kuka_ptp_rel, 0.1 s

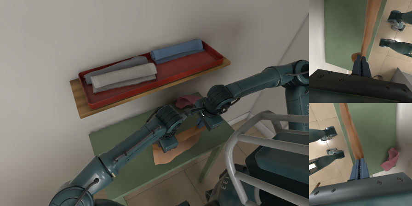R joints 130 23 -95 111 -64 86 -3, 356 -31 226, 21 0 -98, 98 0 21, 4. L joints 132 46 -97 123 115 -91 -14, 353 152 225, 21 0 -98, -98 0 -21, 3. Torso joints 250. Base. Camera 53 316 836, 60 -29 -75, -44 -90 -1

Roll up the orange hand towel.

R: GRIP(4.0)
L: GRIP(3.1)
